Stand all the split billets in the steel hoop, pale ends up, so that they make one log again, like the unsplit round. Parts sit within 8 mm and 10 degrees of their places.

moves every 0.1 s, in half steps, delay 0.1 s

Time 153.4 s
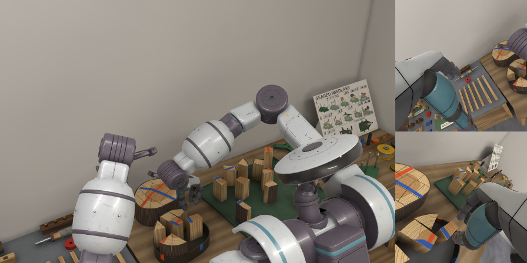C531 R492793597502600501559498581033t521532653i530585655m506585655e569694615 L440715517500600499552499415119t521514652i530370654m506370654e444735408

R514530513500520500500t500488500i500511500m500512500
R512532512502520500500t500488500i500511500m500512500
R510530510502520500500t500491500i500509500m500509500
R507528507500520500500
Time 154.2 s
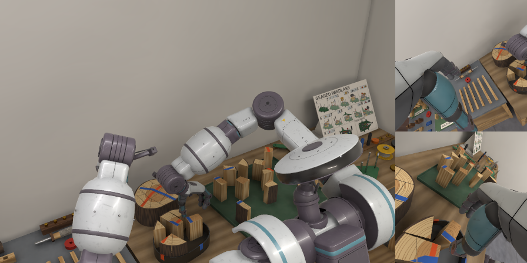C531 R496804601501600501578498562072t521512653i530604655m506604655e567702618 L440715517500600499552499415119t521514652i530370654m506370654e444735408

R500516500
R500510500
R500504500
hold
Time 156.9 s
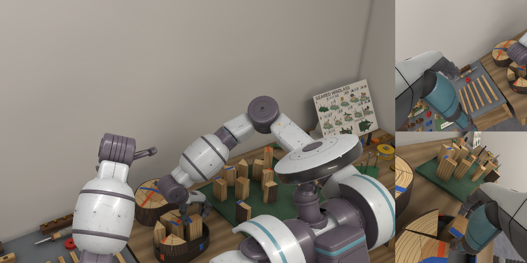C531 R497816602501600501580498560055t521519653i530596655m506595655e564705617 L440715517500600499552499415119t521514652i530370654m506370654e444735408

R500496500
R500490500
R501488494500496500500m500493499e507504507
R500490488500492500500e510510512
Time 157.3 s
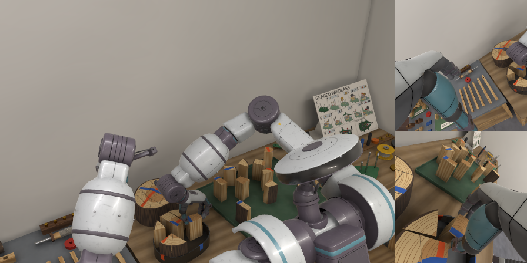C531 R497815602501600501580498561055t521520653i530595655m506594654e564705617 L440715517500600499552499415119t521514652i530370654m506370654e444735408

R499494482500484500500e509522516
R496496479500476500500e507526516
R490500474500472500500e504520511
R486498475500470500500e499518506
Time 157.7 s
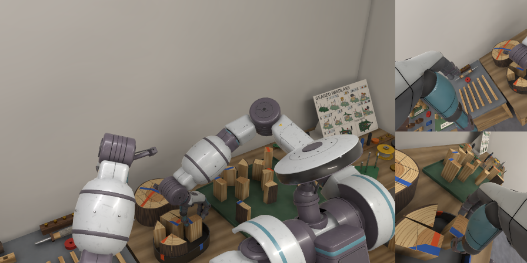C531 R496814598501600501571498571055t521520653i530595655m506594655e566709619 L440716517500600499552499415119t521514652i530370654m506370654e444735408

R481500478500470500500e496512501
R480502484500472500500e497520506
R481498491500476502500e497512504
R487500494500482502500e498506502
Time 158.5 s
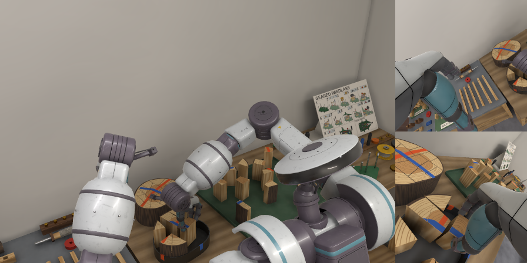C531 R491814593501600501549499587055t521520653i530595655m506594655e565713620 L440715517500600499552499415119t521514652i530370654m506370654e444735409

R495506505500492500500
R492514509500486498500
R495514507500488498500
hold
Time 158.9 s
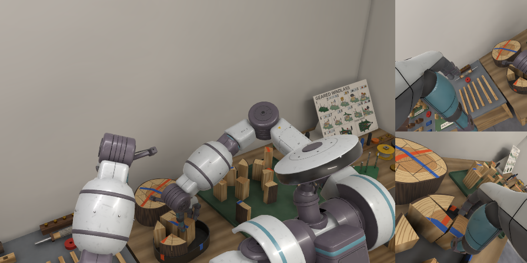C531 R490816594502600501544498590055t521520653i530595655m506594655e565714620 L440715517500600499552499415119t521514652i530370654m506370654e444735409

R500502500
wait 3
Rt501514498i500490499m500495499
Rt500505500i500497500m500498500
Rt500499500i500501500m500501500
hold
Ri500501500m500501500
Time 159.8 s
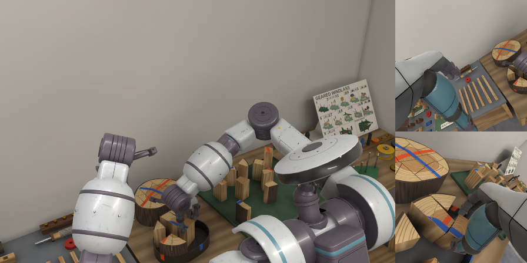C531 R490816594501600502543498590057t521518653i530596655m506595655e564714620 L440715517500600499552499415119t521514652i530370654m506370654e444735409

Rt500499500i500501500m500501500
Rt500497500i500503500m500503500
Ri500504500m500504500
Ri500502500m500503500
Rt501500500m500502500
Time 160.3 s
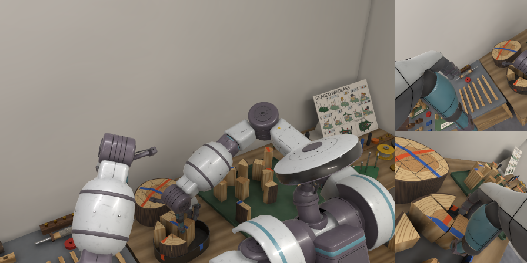C531 R490816594501600502543498590064t521515653i530600655m506599655e564714620 L440715517500600499552499415119t521514652i530370654m506370654e444735409

Rt500501500
hold
R500494500
R500472500
R500452500500496500500
R500458500500480500500
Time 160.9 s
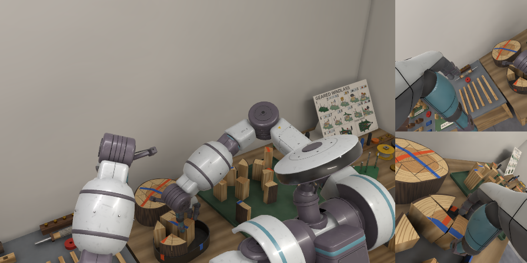C531 R490814595502600502543498590064t521516653i530600655m506600655e565713620 L440716517500600499552499415119t521514652i530370654m506370654e444735409

R502476500498462500500e529468509
R502486500498446500500e540466515
R500486500498436502500e547468519
R500486500500432502500
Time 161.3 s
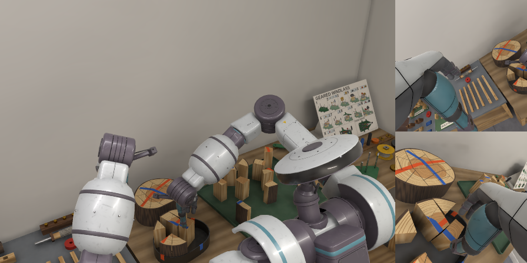C531 R490807594501600501520499598064t521516653i530600655m506600655e570706622 L440715517500600499552499415119t521514652i530370654m506370654e444735408

R500484502500430502500
R496484501498428502500e570480531
R493486503498428502500e568486528
R489490502498428502500e570494531
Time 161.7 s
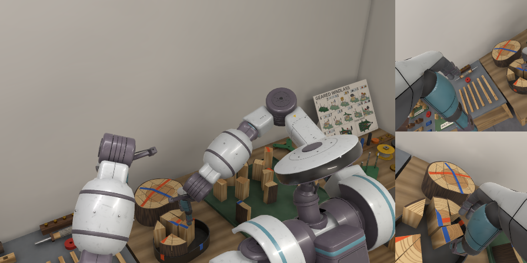C531 R489805595501600501470499595064t521516653i530600655m506600655e582702627 L440715517500600499552499415119t521514652i530370654m506370654e444735409

R487494504498428502500e569506533
R485498505498428502500e566510530
R484500507497428504500e562514527
R485500505497428504500e559514525
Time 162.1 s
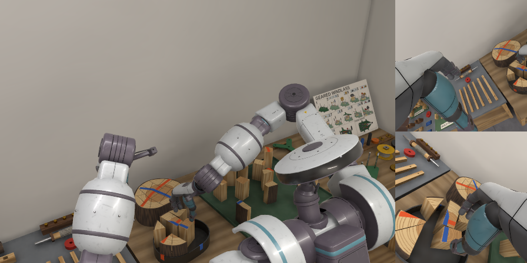C531 R487803595501600501431500572064t521516653i530600655m506600655e595701633 L440715517500600499552499415119t521514652i530370654m506370654e444735408

R485498505497430504500e547512519
R485500505498430502500e536504513
R485500505498430502500e517480497
R487500506498438502500e504474491
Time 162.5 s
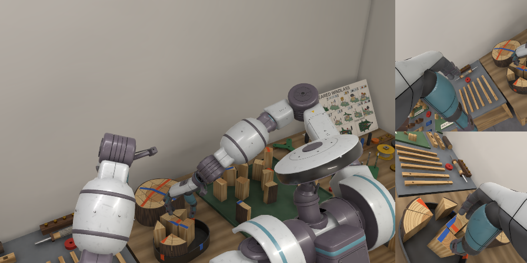C531 R484803596500600501403500523064t521516653i530600655m506600655e604703636 L440715517500600499552499415119t521514652i530370654m506370654e444735408

R487502504498448502500e500494498
R487502504497454504500e509540518
R489504504497454504500e522594538
R495510505498452502500e521624542
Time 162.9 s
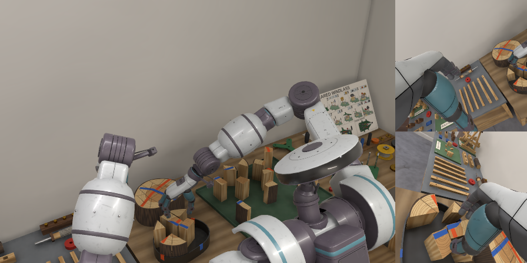C531 R481803596499600500402499482064t521516653i530600655m506600655e605702636 L440715516500600499552499415119t521514652i530370654m506370654e444735408

R497512506500450502500
R495510503500444502500
R496514499500438500500
R498514500500442500500e479584504
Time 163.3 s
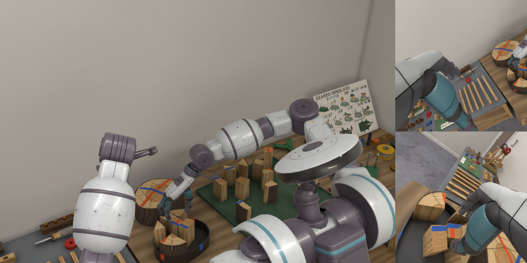C531 R480805597498600499414498448064t521516653i530600655m506600655e607725643 L441715517500600499552499415119t521514652i530370654m506370654e444735408

R498510500500454502500e476552498
R500506500500474500500e484524497
hold
hold
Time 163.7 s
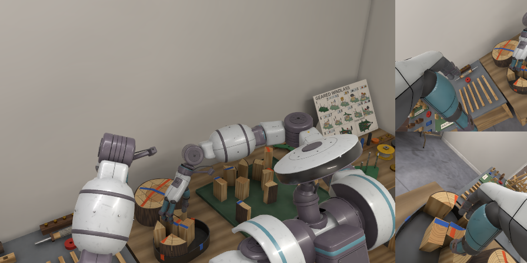C531 R480807597497600498436497424064t521516653i530600655m506600655e603738643 L440715517500600499552499415119t521514652i530370654m506370654e444735408

hold
R500510498t500502500i500498500m500498500
R504520499500498498500t500505500i500495500m500495500
R504522499i500495500m500495500
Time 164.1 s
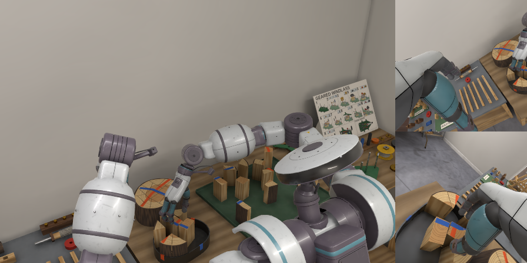C531 R480808597498600499436498423063t521516653i530600655m506600655e603738643 L440715517500600499552499415119t521514652i530370654m506370654e444735408

R502518500t500505500i500495500m500495500
R500520500t500502500i500498500m500499500
R500522500t501507499i500495499m500497499
R500520500t500501500i500499500m500499500
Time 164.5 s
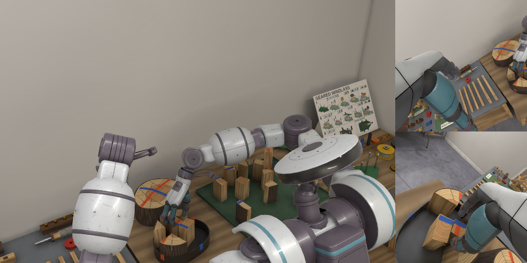C531 R481813597499600499437498423052t521521653i530594655m506594655e603741643 L440715517500600499552499415119t521514652i530370654m506370654e444735409

R500518500t500504500i500497500m500498500
R500512500t499498500i500502500m500501500
R500508500i500501500
Rt500498500m500501500e498492500
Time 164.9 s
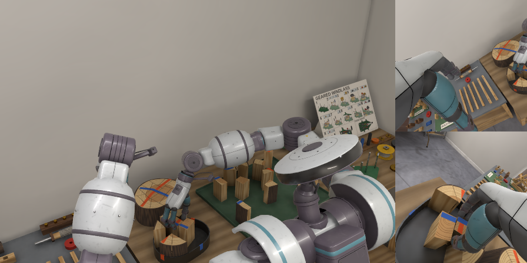C531 R481816597499600499437498423047t522525653i530592655m506593655e603743643 L440715517500600499552499415119t521514652i530370654m506370654e444735408

hold
hold
hold
Rt500502500i500498500m500498500
Rt500505500i500495500m500495500
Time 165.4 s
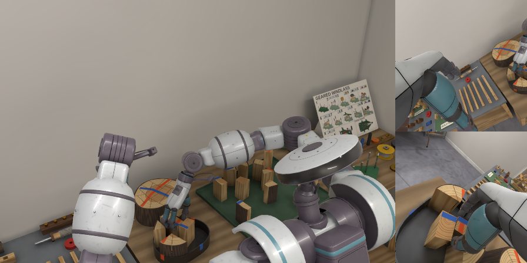C531 R481817597499600499437498423050t521523653i530593655m506594654e602742643 L440715517500600499552499415119t521514652i530370654m506370654e444735409

Ri500495500m500495500
Rt500504500i500495500m500495500
Rt500504500i500495500m500495500
Ri500495500m500495500
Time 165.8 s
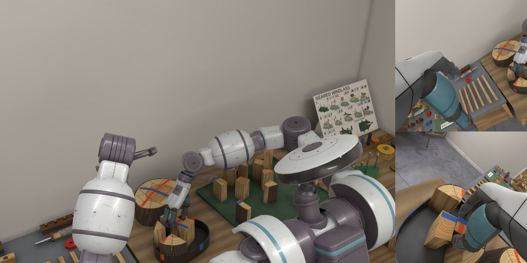C531 R481817597499600499437498423041t521527653i530588655m506589654e602742643 L440715517500600499552499415119t521514652i530370654m506370654e444735409

Rt500503500i500495500m500495500
Ri500498499m500499499
Rt501510498i500495498m500498498
Rt501517496i500491497m500496498
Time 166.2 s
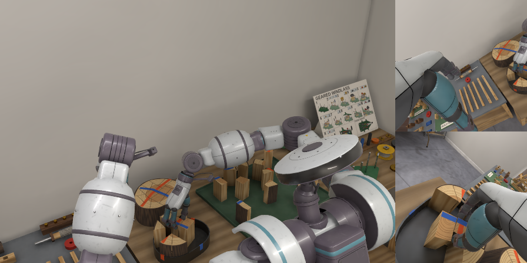C531 R481817597499600499437498423036t521528653i530584655m506585655e602742643 L440715517500600499552499415119t521514652i530370654m506370654e444735409

Rt501517496i500490498
R500494500t501517496i500489498m500494499
R500492500
R500492502500494500500m500493498
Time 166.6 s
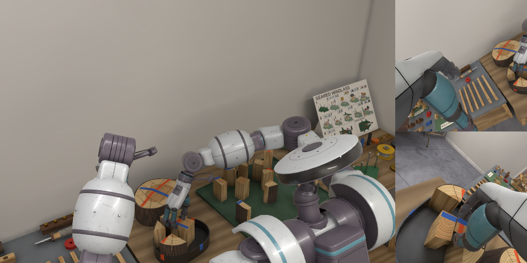C531 R481817597499600499437498423034t521531653i530584654m506586654e602742643 L440715517500600499552499415119t521514652i530370654m506370654e444735409

R501496504500488500500
R502500502500490500500
R502504500
R500506500
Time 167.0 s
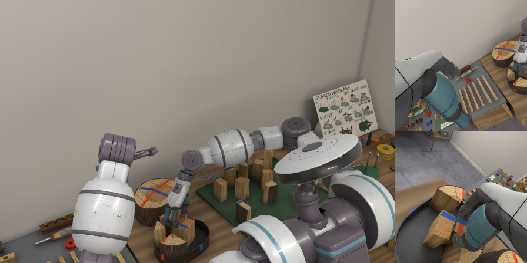C531 R481816597499600499441498419034t521530653i530584655m506585654e602744643 L440715517500600499552499415119t521514652i530370654m506370654e444735409

R500508500
hold
hold
hold
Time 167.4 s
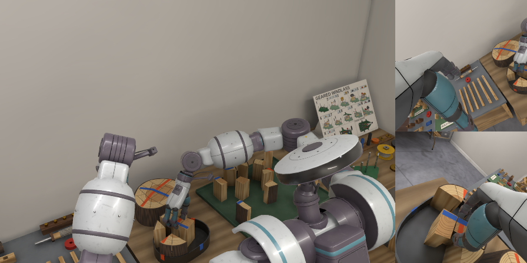C531 R481817597499600499441498419034t521530653i530584655m506585654e602744643 L440715517500600499552499415119t521514652i530370654m506370654e444735409

Rt501508499i500494499m500497499
Rt500499500i500499500m500499500
Ri500501500m500501500
hold
Rt500500499i500501500m500502500
Rt500499500i500501500
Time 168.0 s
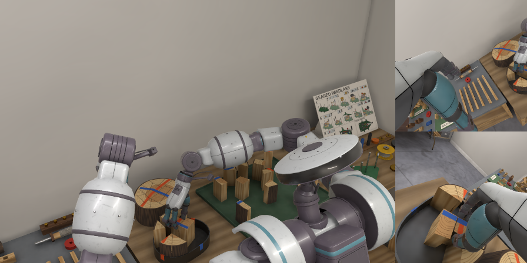C531 R481817597499600499441498419037t521528653i530586655m506586655e602744643 L440715517500600499552499415119t521514652i530370654m506370654e444735409

Rt500497500i500504500m500504500
Rt500497500
Rt500498500i500504500
hold
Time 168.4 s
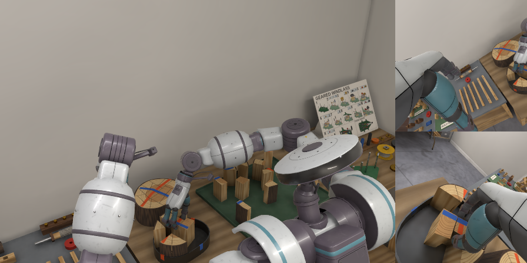C531 R481817597499600499441498419044t521526653i530589655m506590655e602744643 L440715517500600499552499415119t521514652i530370654m506370654e444735409

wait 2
R500484500
R500456500500502500500
R502436502500514500500e516452503
R507436505500532500500e532434506
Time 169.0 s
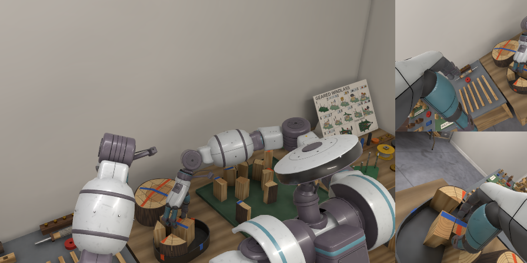C531 R481813597499600499441498420045t521525653i530591655m506591655e602743643 L440715517500600499552499415119t521514652i530370654m506370654e444735409

R521446518500550500500e555422508
R540460536500564498500e574408505
R552468550500570500500e584398499
R558484553500570500500e581402492 Le500500502
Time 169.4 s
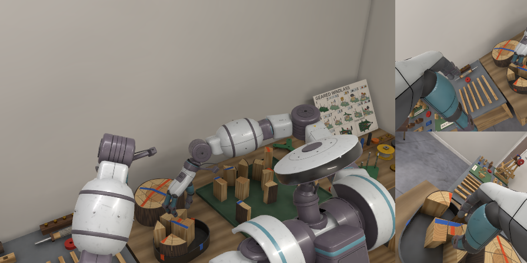C531 R485802601500600500418499443045t521525653i530591655m506591655e612727644 L440715517501600499552499415119t521514652i530370654m506370654e444735408

R560498553498568500500e570408486
R556502553498564498500e559430486
R549494553500562498500e560468494
R556502553500566498500e561496501
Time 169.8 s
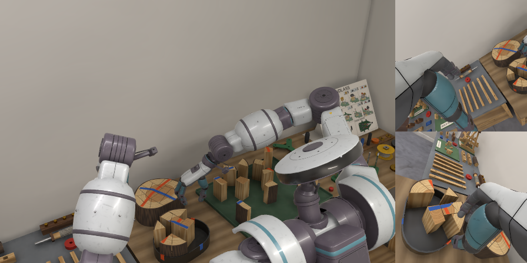C531 R497799613499600499401499488045t521525653i530591655m506591655e628708642 L440715517500600499552499415119t521514652i530370654m506370654e444735408

R559502557502570498500e555498500
R560498562502572498500e549498499
R562502562502574498500e539502499
R562500562502576498500e531498497
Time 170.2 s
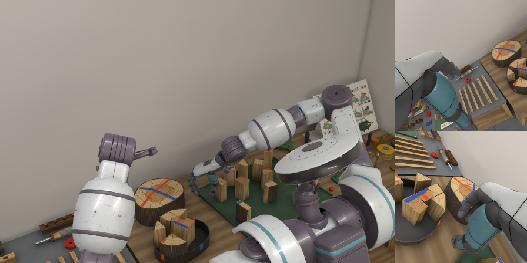C531 R509800624500600499407500536045t521525653i530591655m506591655e639708642 L441715517500600499552499415119t521514652i530370654m506370654e444735408

R562500562503576496500e519496497
R562502562503576496500e509496497
R562502564503576496500e502494498
R564502562503576496500e498496500
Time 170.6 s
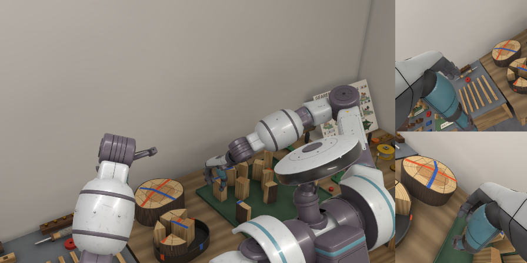C531 R522800637500600500439500579045t521525653i530591655m506591655e645708642 L440715517500600499552499415119t521514652i530370654m506370654e444736409

R564502562503576496500e494498501
R564504562503576496500e489502502
R564508562501576496500e487502502 Le500500502
R562512560501574496500e483508503
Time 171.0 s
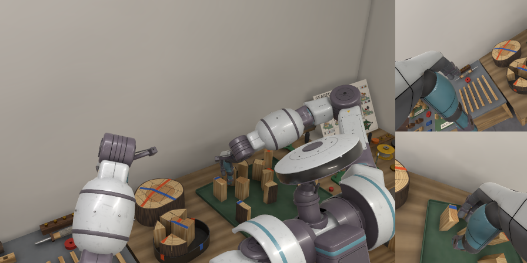C531 R535799650500600501488499599045t521525653i530591655m506591655e646707642 L440715517500600499552499415119t521514652i530370654m506370654e444735408

R560514560501572496500e485508503
R552510552503564496500
R543512542503552496500
R526508525501532496500
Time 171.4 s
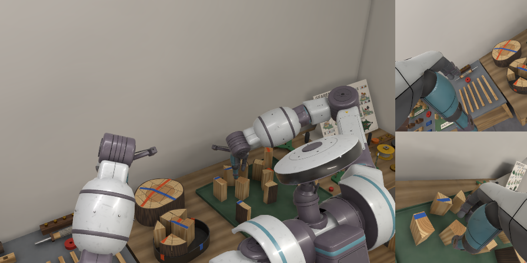C531 R548802662500600501538499593045t521525653i530591655m506591655e645709642 L440715517500600499552499415119t521514652i530370654m506370654e444735408

hold
hold
hold
hold
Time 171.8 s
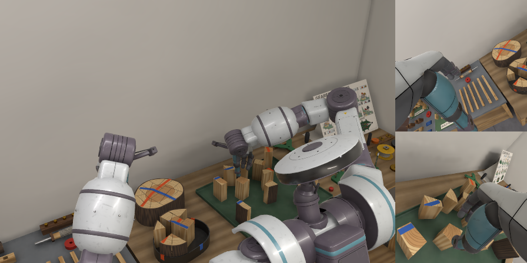C531 R551802666502600502550498586045t521525653i530591655m506591655e644710643 L440715517500600499552499415119t521514652i530370654m506370654e444735408

R500502500500502500500
R502508500t500497501i500502500m500503500
R502526500t500494501i500505500m500506500
R504544503t500495500e495516505
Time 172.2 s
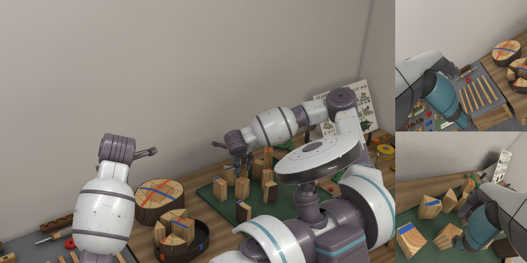C531 R551803665502600502551498586046t521525653i530591655m506591655e643711643 L440715517500600499552499415119t521514652i530370654m506370654e444735408

R504552503
R502546502
R500542500
R500526500
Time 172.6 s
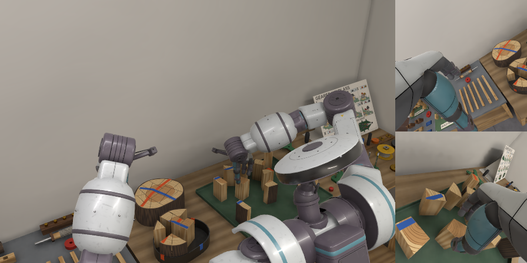C531 R552811666502600502551498586056t521520653i530596655m506597655e642715644 L440715517500600499552499415119t521514652i530370654m506370654e444735408

R500512500
hold
R500500500
hold
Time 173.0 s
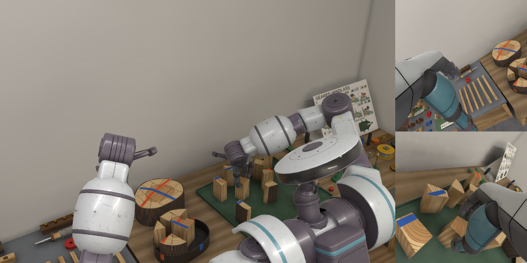C531 R552816666502600502551498586056t521520653i530596655m506597655e641717645 L440715517500600499552499415119t521514652i530370654m506370654e444735408

Rt500504500i499497500m500497500
Rt500506500i499494500m500495500
Rm500495500
Rt500504500i500494500m500495500
Rt500503500i500494500m500495500
